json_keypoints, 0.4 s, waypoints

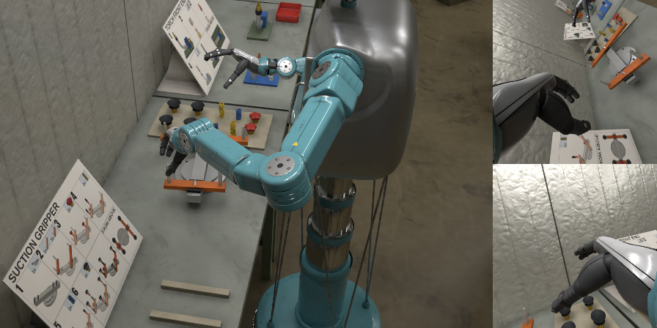R 415 -279 1071, 77 55 -34, 64 -60 47, 96, tips 15 -12 123, 23 106 124, 6 106 125. L 429 261 1122, 42 2 -91, -36 92 -15, 53, tips 15 -13 124, 24 -80 126, 6 -81 126. Base. Camera 20 1511 2167, 13 -77 -63, -99 -17 1
{"right": {"points": [322.8, -344.8, 1111.7, 377.4, -244.1, 1043.6, 451.8, -314.2, 1098.4], "thumb": [15.1, -12.0, 123.1], "index": [23.3, 105.5, 124.3], "middle": [6.0, 106.3, 125.3]}, "left": {"points": [378.2, 258.7, 1230.8, 416.1, 294.5, 1116.8, 441.9, 227.6, 1127.4], "thumb": [15.1, -13.0, 124.4], "index": [23.9, -80.4, 125.6], "middle": [6.5, -80.7, 125.6]}, "base": [0.0, 0.0, 0.000]}

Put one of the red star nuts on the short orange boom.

{"right": {"points": [346.2, -300.6, 1104.4, 351.3, -232.7, 989.7, 451.7, -242.8, 1047.0], "thumb": [15.0, -12.0, 123.1]}, "left": {"points": [378.3, 258.7, 1230.8, 416.1, 294.3, 1116.8, 441.9, 227.5, 1127.4], "thumb": [15.2, -13.0, 124.4], "index": [23.9, -80.2, 125.6], "middle": [6.4, -80.6, 125.6]}}
